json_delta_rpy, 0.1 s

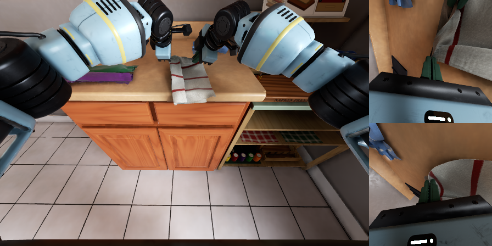R 782 -46 946, 62 37 -69, -75 0 -67, 3. L 799 70 949, 69 -3 -73, -73 2 -69, 2. Base. Head 0 49. Camera 236 0 1157, 66 0 -75, 0 -100 0

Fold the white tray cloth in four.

{"right": {"position": {"x": 4.9, "y": 0.3, "z": -4.3}, "grip": 0.04}, "left": {"position": {"x": 4.9, "y": -0.3, "z": -4.1}, "grip": 0.00}}
